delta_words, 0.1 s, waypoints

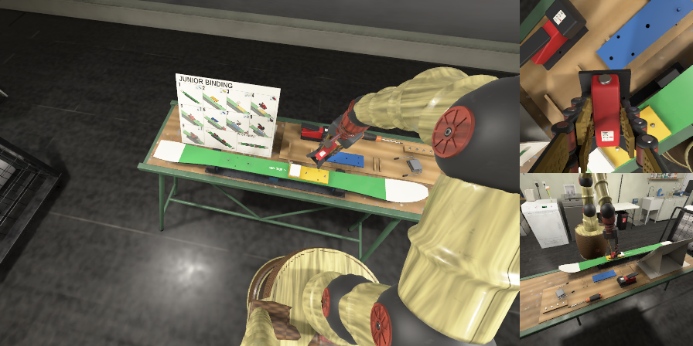R 261 718 477, -5 97 23, 63 21 -74, 28. Base. Camera 877, 0 89 46, 100 0 0

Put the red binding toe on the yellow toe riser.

R left 38 down 8 near 43 tipnear 14 cw 32 tipleft 20 close 27 B500500500
